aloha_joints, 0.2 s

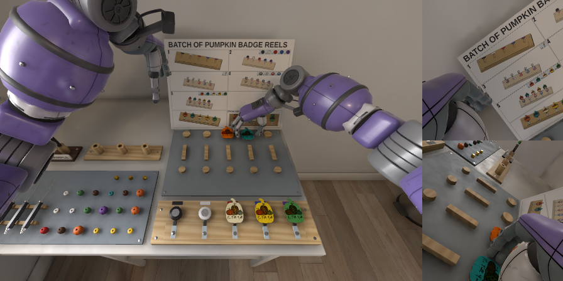R joints 93 31 -67 58 101 -71 -71, 593 -131 19, 0 -1 -100, 4 100 -1, 53, tips 15 13 125, 24 80 126, 7 81 126, -10 40 66. L joints 91 28 -37 109 39 -109 44, 563 125 236, -1 0 -100, -100 0 1, 96, tips 15 12 123, 21 -106 124, 4 -106 125, -13 -107 122. Torso joints 387. Base. Head 0 50. Camera 177 0 476, 64 0 -77, 0 -100 0
[1.581, 0.486, -0.649, 1.905, 0.675, -1.908, 0.775, 1.00, 0.015, 0.012, 0.123, 0.021, -0.106, 0.124, 0.004, -0.106, 0.125, -0.013, -0.107, 0.122, 1.631, 0.533, -1.172, 1.020, 1.762, -1.238, -1.238, 0.55, 0.015, 0.013, 0.125, 0.024, 0.080, 0.126, 0.007, 0.081, 0.126, -0.010, 0.040, 0.066, 0.387, 0.000, 0.000, 0.000, 0.000, 0.873]

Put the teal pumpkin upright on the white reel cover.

[1.581, 0.486, -0.649, 1.905, 0.675, -1.908, 0.775, 1.00, 0.015, 0.012, 0.123, 0.021, -0.106, 0.124, 0.004, -0.106, 0.125, -0.013, -0.107, 0.122, 1.631, 0.534, -1.172, 1.020, 1.762, -1.238, -1.238, 0.46, 0.015, 0.018, 0.125, 0.024, 0.075, 0.126, 0.007, 0.075, 0.126, -0.010, 0.040, 0.066, 0.387, 0.000, 0.000, 0.000, 0.001, 0.873]
